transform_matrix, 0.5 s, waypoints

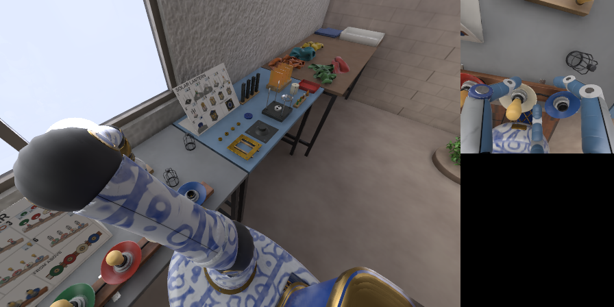R 468 13 1000, 0 -1 -100, -32 -95 1, 60, tips 0 -38 146, 33 19 147, -33 19 147. Base. Camera -12 90 1603, 40 -51 -76, -78 -62 0
matrix: 0.946 -0.323 0.000 0.468 -0.323 -0.946 -0.006 0.013 0.002 0.006 -1.000 1.000; gripper: 0.060; thumb: 0.000 -0.038 0.146; index: 0.033 0.019 0.147; middle: -0.033 0.019 0.147
base: 0.000 0.000 0.000

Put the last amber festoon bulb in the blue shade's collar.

matrix: 0.855 0.518 0.014 0.526 0.518 -0.855 -0.006 -0.010 0.009 0.012 -1.000 0.989; gripper: 0.061; thumb: 0.000 -0.037 0.147; middle: -0.033 0.020 0.146
